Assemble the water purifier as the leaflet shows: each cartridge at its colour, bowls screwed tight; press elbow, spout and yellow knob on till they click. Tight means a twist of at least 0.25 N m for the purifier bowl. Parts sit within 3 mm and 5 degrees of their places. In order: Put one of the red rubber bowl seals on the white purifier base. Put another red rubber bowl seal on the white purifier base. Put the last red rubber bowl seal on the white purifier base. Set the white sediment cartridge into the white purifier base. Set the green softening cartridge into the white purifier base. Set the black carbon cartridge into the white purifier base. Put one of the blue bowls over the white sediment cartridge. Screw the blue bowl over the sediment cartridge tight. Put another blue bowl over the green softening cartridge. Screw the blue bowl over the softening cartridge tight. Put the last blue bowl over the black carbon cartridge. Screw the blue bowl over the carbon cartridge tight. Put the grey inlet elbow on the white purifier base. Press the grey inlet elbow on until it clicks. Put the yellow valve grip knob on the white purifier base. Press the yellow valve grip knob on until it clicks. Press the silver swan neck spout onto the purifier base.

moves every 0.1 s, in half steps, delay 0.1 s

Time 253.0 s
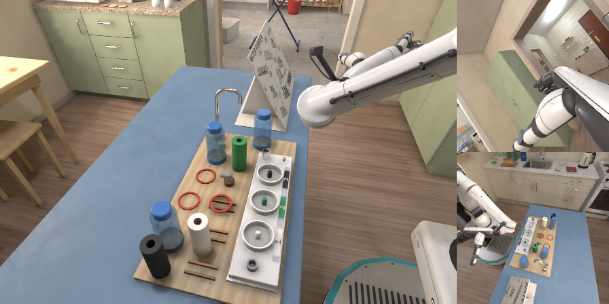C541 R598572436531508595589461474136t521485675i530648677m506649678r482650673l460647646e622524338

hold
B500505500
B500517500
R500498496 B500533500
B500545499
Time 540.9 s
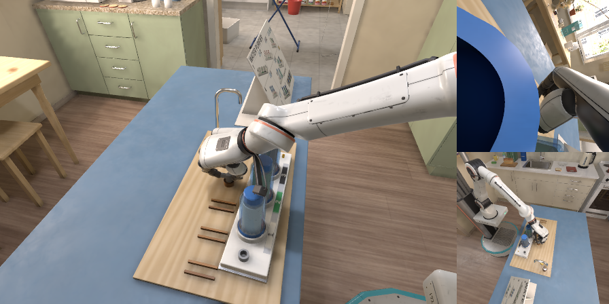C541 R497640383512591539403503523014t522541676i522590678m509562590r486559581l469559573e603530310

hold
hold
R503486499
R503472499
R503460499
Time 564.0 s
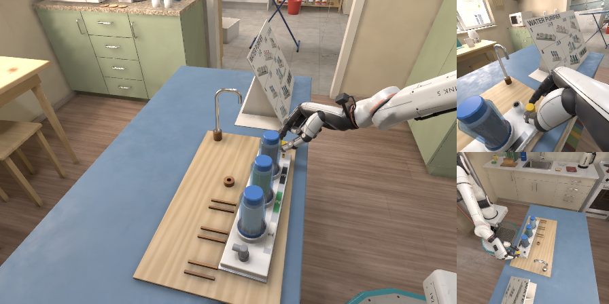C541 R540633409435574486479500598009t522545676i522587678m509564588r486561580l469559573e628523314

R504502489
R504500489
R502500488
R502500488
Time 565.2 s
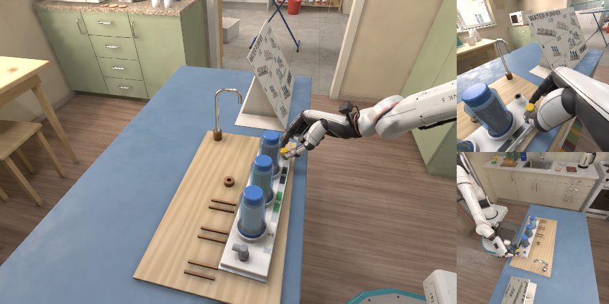C541 R542637405435574486478500598009t522545676i522587678m509564588r486561580l469559573e628523313

R500510500
R500510500
R501498498
R501496498
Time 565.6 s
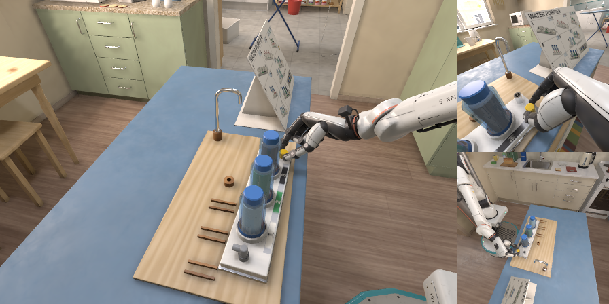C541 R542637405434574486478500598009t522545676i522587678m509564588r486561580l469559573e628523313

hold
hold
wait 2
Rt500506499i501494498
Rt500501500i500499500
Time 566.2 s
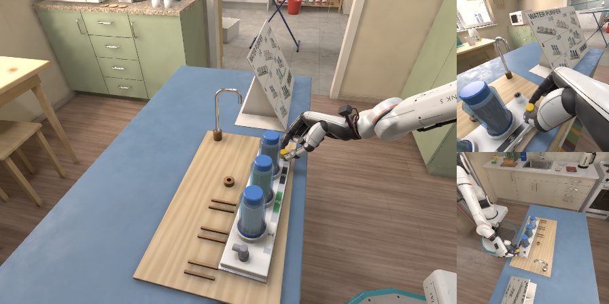C541 R542637405435574486478500598009t522545676i522587678m509564588r486561580l469559573e628523313

Rt500499500i500501500
Rt500499500i500501500
Rt500498500i500502500
Rt500498500i499503500
Rt500493500i499508500m500498504r500498503l501498503
Rt500495500m500499506r500496505l501497504
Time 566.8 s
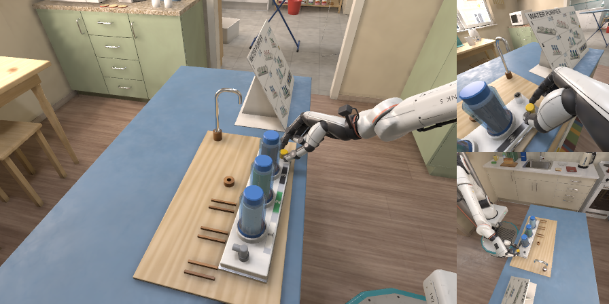C541 R542637405435574486478500598015t522541676i522591678m509564589r486561580l469559573e628523313

Rm500499511r500497509l501498507
Rm500499509r500499506l500499505
R501494498i500499499m500500504r500500503
R501480498m500500503r500500503l500500502
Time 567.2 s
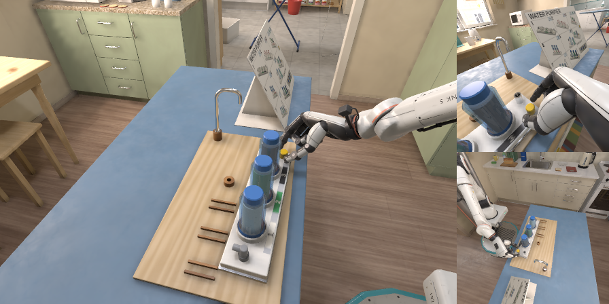C541 R542637405435574486478500598021t522537676i521597679m509561600r486557589l469556580e628523313

R502468497i500499500m500500503l501500502
R504468489m500500503r500500503l501500502
R506478481m500500503r500500503l500500503
R507490479m500501503l500500502
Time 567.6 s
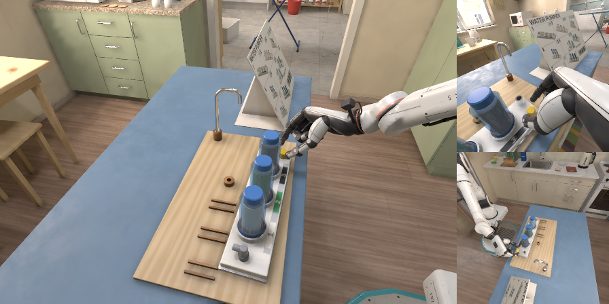C541 R542632403435574486479500598021t522537676i521597678m509561603r486557592l470556582e630522307

R505496482
R503500490
hold
hold
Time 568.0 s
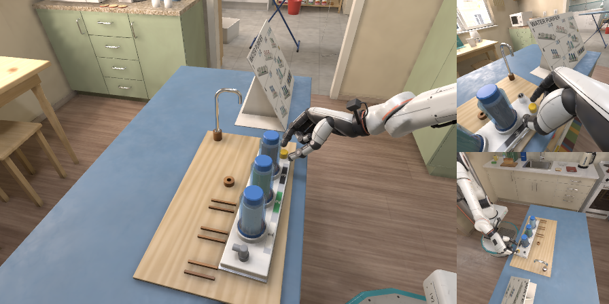C541 R543631400435574486479500598021t522537676i521597678m509562605r486557594l469556584e631521305

hold
Ri500497500
Rt500506501i500492500
R497498501t500511501i501489500
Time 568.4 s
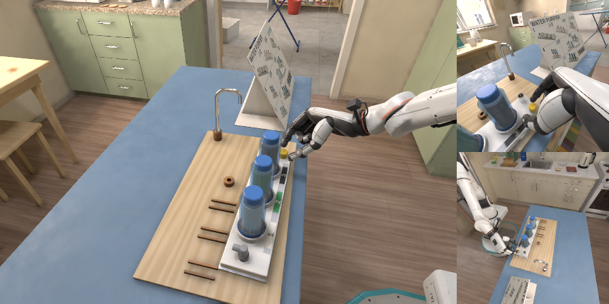C541 R543631400435574486478500598018t522538677i522593678m509562605r486557594l469556584e631521306

Ri500493500
Ri500495500
R501502498t500503499i501495499
R501508498i500499499
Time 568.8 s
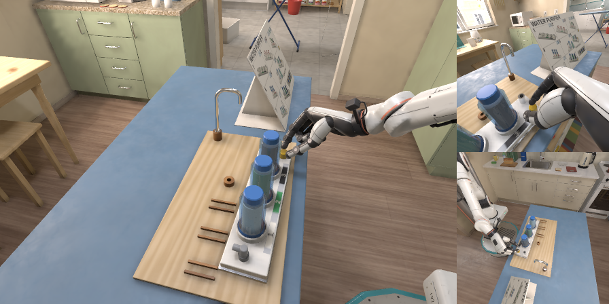C541 R543631401435574486478500598004t522548677i522584678m509562605r486557594l469556584e631521306

R501512498i500501500
R501512498t499499500
R502512497
R500514496
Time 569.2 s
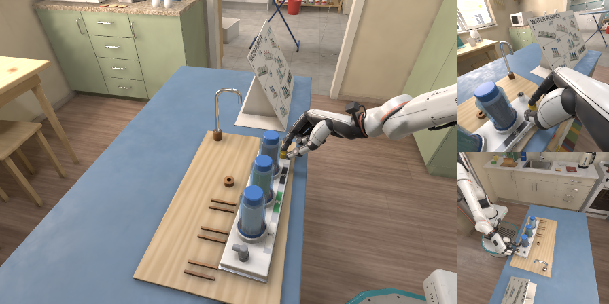C541 R543633401434574486478499598003t521548676i523584678m509562605r486557594l469556584e630521307

R500518496
R501520494
R501522494i498503501
R501522494
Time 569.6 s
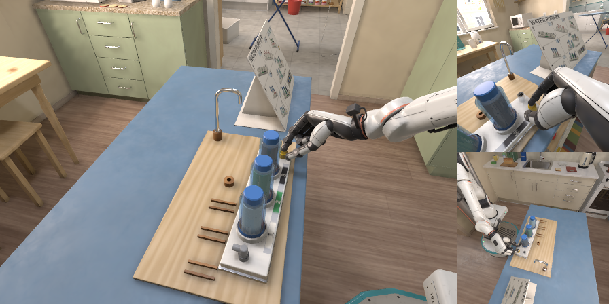C541 R543633401433573487479498598003t521548676i524582678m509562605r486557594l469556584e630522308

R501524494i497504501
R502524492i497505501
Ri497506501
R502526492i497507502
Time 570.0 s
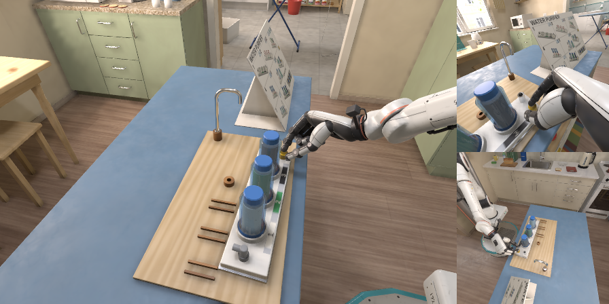C541 R543633401433573487479498598003t521548676i523582677m509562605r486557594l469556584e630522308

hold
Ri497507502
Ri497508502
hold
Ri497509502
hold
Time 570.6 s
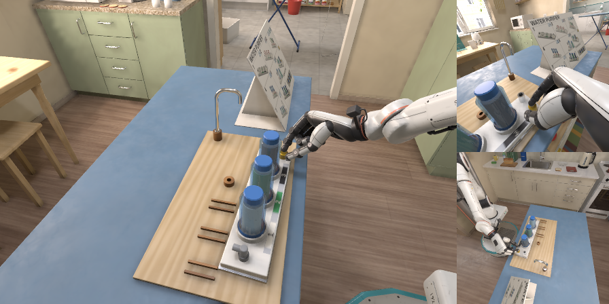C541 R543633401433573487479497598003t521548676i523582678m509562605r486557594l469556584e630522308

Ri497510502
R501526494
Ri500502501
Rt500496501i500508502m499499503
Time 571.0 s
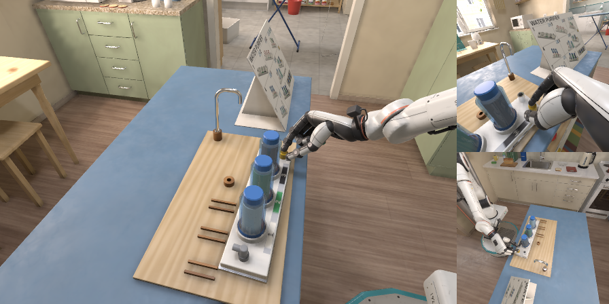C541 R543633401433573487479497598003t521548676i523583678m509562605r486557594l469556584e630522308

Rt500480503i499525504m499499520
Rt500460503i504550503m497523553
Rt501453500i505556502m499567564
Rt501459496i504548501m501581544
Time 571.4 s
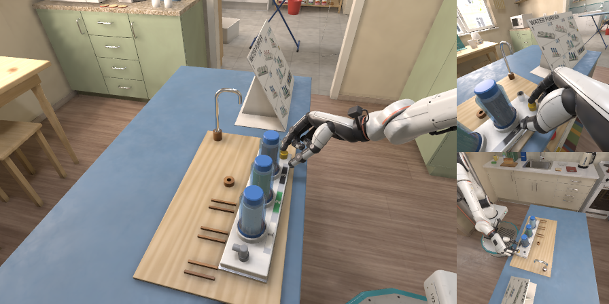C541 R544636400434574487478499598078t521508680i527626682m506589664r486557594l469556584e630522308

Rt500476495i506519496m501557514
Ri505512497m502526500
Rm501509499
Rm501504500
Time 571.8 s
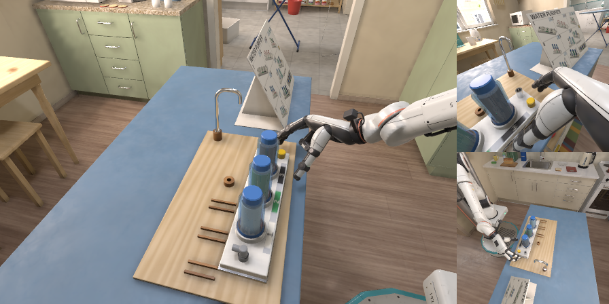C541 R543637400435574486478500598136t521485675i534648677m509648678r486557594l469556584e629522309

R500496500t500508501i500495501m500496500
R502488501t500513501i500489501m500489500
R502478501t500516501i500487500m500488500
R502476501t500513500i500489499m500488500
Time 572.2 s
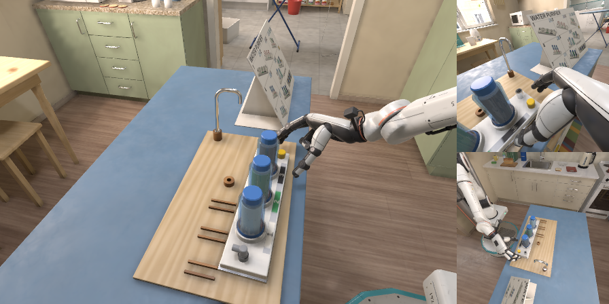C541 R543634400435574486478500598118t522498677i534636678m509639678r486557594l469556584e630522308

R500478500t500513500i500489500m500488500
R500472500t500514500i500487500m500488500
R499462502t500514500i500487500m500488500
R498450503t500511500i500488500m500488500
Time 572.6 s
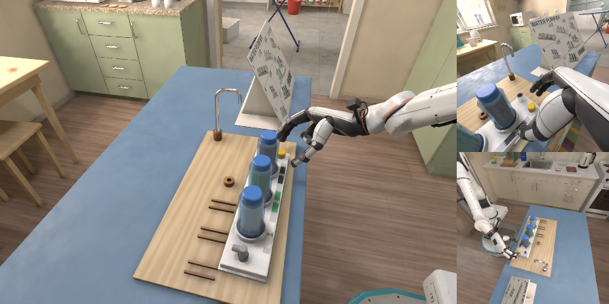C541 R543628400434574486479500598084t521516677i534620678m509623678r486557594l469556584e632521304

R496444507t500510500i500488500m500488500
R495444513t500508500i500488500m500488500
R493450521t500508500i500488500m500488500
R489464528t500508500i500488500m500488500
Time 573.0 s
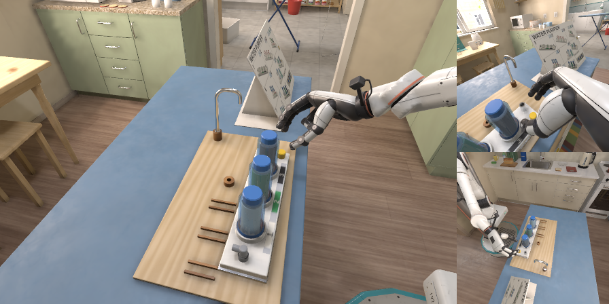C541 R542617404435574486479500598057t521527677i534604678m508607678r486557594l469556584e634520300

R485480535t500509500i500495500m500488500
R482500540t500508500i500495500m500495500
R480514544t500503500m500496500
R476524546t500499500i500499500m500499500
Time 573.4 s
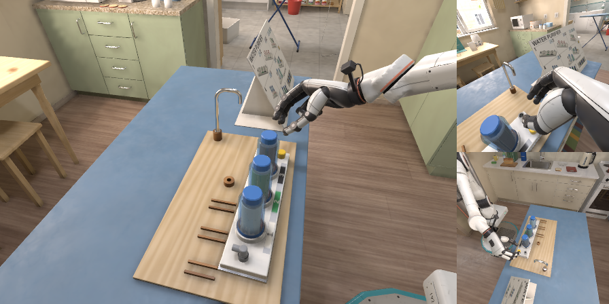C541 R538616412435575485478500598038t522537677i534596678m508597678r486557594l469556584e630522308

R473528547500502504500t500503499i500498499m500496499r500500499l501500499
R468528544501504507500t500502500i500499500m501499500r500500501l501500501
R461526540500506512500t500503500i500499500m500499500r500500499l501500500
R453522531498508515500t500506499i500497500m500498499r500500497l500500498
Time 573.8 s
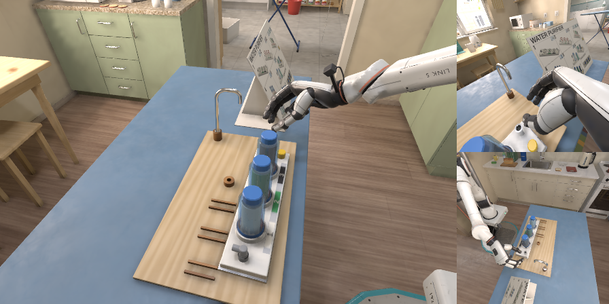C541 R530622422432571485479500598035t522538676i534595678m509594678r486557594l470556584e624526320

R448518523498508520500t500499500i500501500m500501500r499500500l500499500
R444512514498506524500i500501500r500500502
R443510507497506530500t500497501r500500502l500500502
R442506504496506535500
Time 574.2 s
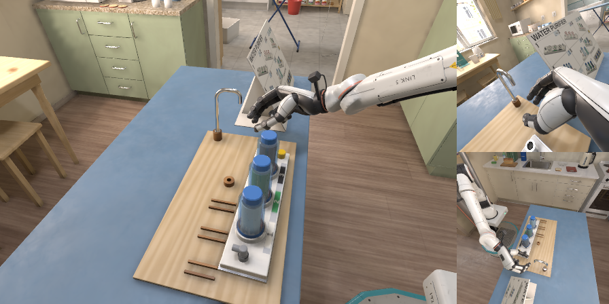C541 R517625426420558486483500598036t522538676i534595678m509595678r486557594l470555584e618531329

R445506503496506535500
R454504504497506530500
R459504504497506526500
R466504508497504517500
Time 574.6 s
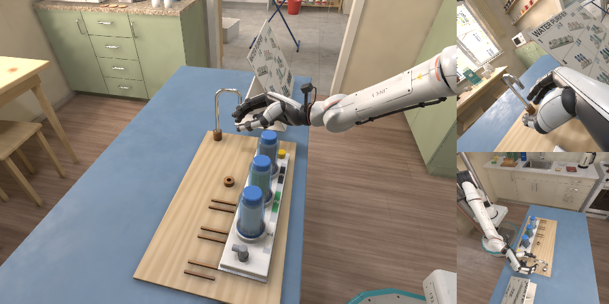C541 R506625427409539487486499599036t522538677i534595678m509595678r486557594l470556585e612538336

R473506510500502509500
R484502507
R493502505
R495500504
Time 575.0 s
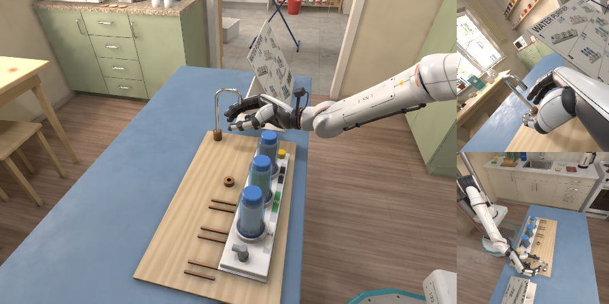C541 R501627430407535488486499599036t522538677i534595678m509595678r486557594l470556585e609541338

R495500504
hold
hold
hold
hold
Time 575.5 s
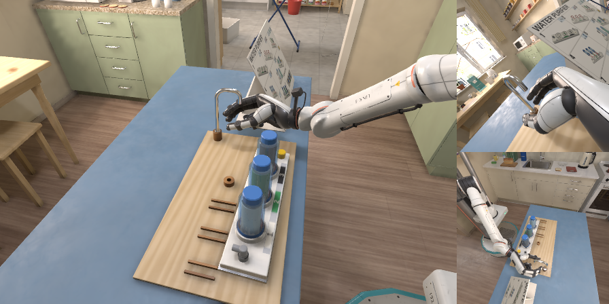C541 R500627430407535488487499599036t522538677i534595678m509595678r486557594l470556585e608541339

hold
R494502506498498508500
R486508513496494516500
R481514517496490523500
R479512516495490529500
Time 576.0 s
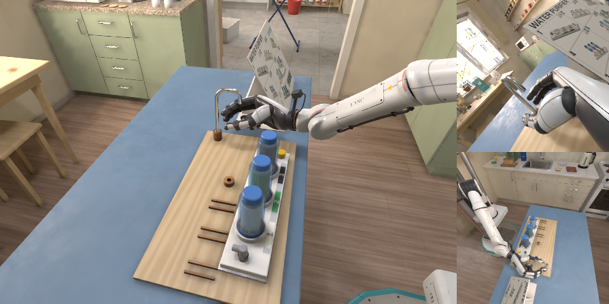C541 R497628433405525483482500598036t522538677i534595678m509595678r486557594l470556585e606548345

R483512513496490528500
R484508512496492523500
R481502510498496515500
R478500506
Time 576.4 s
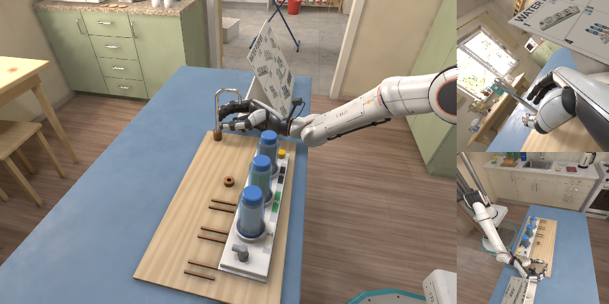C541 R493630435403509477476499597036t522538677i534595678m509595678r486557594l470556585e602558353

R486498501
R496496500499502502500
hold
hold
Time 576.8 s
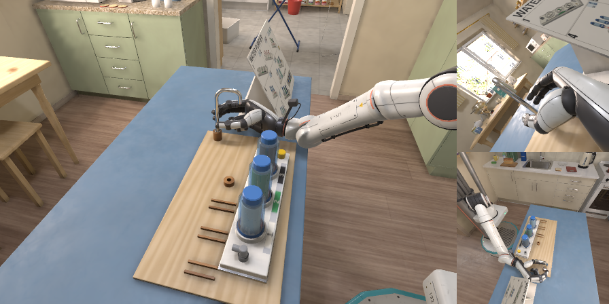C541 R491630436403508477477499597036t522538677i534595678m509595678r486557594l470556585e601560353

Rt500504500i500498500m500498500
Rt500506500i500496500m500496500
Rt500506500m500496500
Rt500505500i500496500m500496500
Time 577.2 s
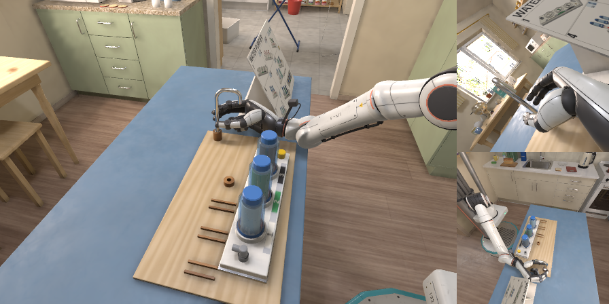C541 R491630436403508477477499597027t522543677i534591678m509592678r486557594l470556585e601560353

Rt500504500i500496500m500496500
Rt499504500i500496500m500495500
Rt499505500i500496500m500495500
Rt500505500i500496500m500495500
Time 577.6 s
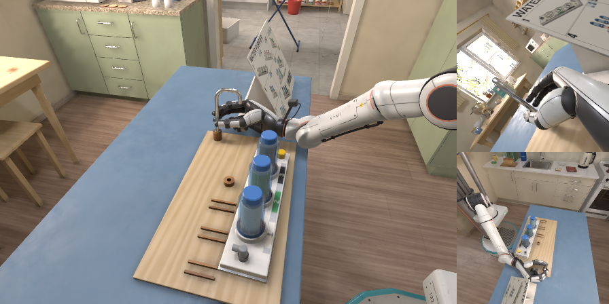C541 R491630436403508477477499597016t521549677i534586678m509586678r486557594l470556585e601560353

Rt500505500i500496500m500495500
Rt500505500i500496500m500495500
Rt500500499i500496500m500501500
Rt500503499i499500500m500499499
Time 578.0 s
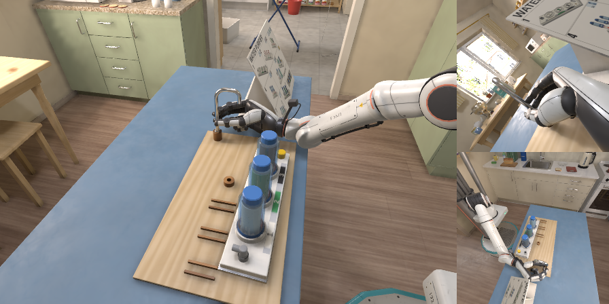C541 R491630436403508477477499597010t521551677i534582678m509582678r486557594l470556585e601560353

Rt501511497i499497499m500495498r500500498l501500498
Rt502520494i499493497m499491496r500500496l501500496
Rt502524491i498489496m499489495r500500496
Rm499489495r500500496l501501496
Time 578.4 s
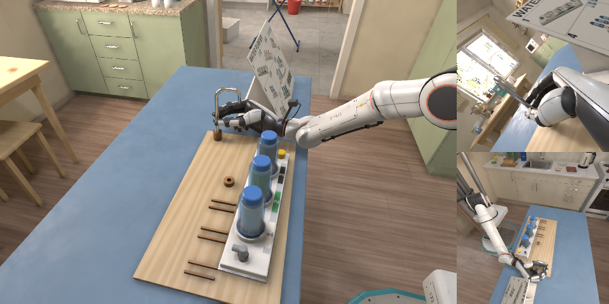C541 R491630436403508477477499597006t521554676i533582678m509582678r486557590l470556581e601560353

Rt502522492r500500496l501501496
Rr500501496
Rr500501496l500501497
R501496498r500501496l500501497
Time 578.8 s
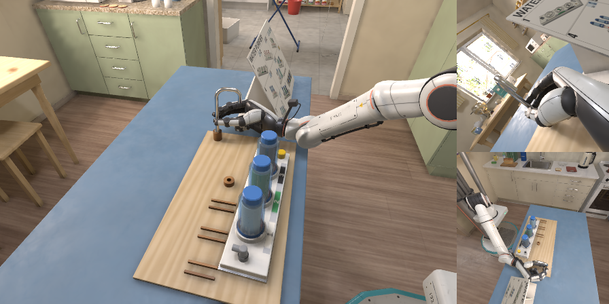C541 R491630436403508477477499597006t521554676i533582678m509582678r486558585l470557577e601560353

R503484499
R503468499r499501497l500501497
R501456498
R502456497r499502498l500501498
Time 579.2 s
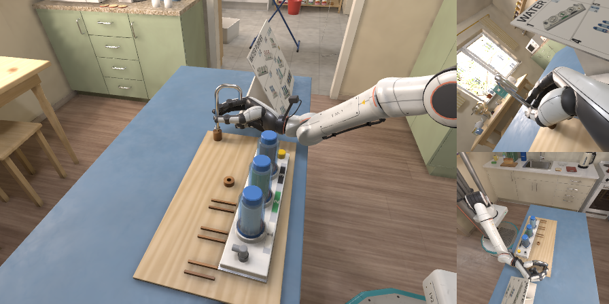C541 R491624436403508477477499597006t521554676i533582678m509582678r486558581l469559573e602557351

R502458497
R504460493
R513470477r500502499
R525484459
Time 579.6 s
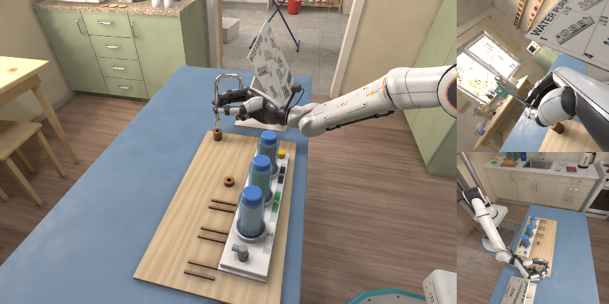C541 R492617434403508477477499597006t521554676i533582678m509582678r486560580l469559572e604551348

R542494439
R558500427
R576494435501500498500
R590484450
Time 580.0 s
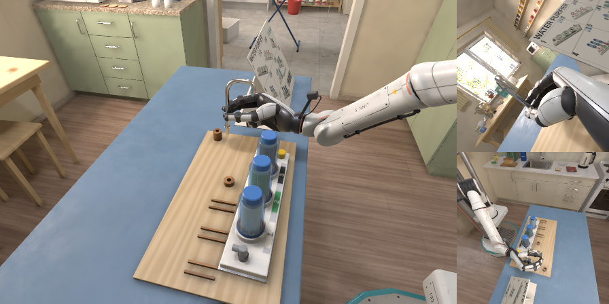C541 R504616421403509479479499598006t521554676i533582678m509582678r486561580l469559572e610541339

R593474470501500498500
R587474485499500497500
R569484491
R548498493500498500500
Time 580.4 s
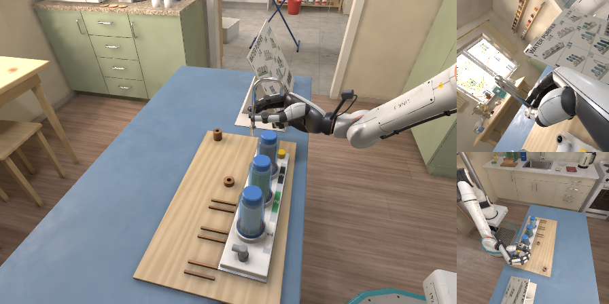C541 R522612416402511481481500598006t521554676i533582678m509582678r486561580l469559572e620533332

R525508493
R508510498
hold
R501502498
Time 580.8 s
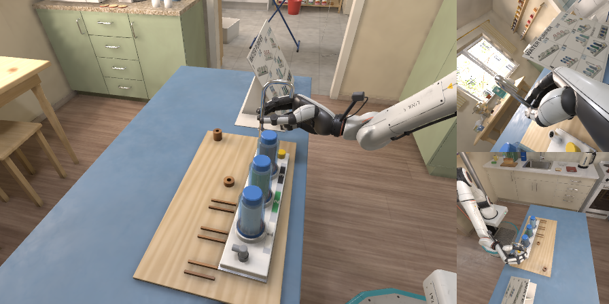C541 R525614416402511481481500598006t521554676i533582678m509582678r486561580l469559572e621533333

hold
hold
hold
R501498494
R503498490
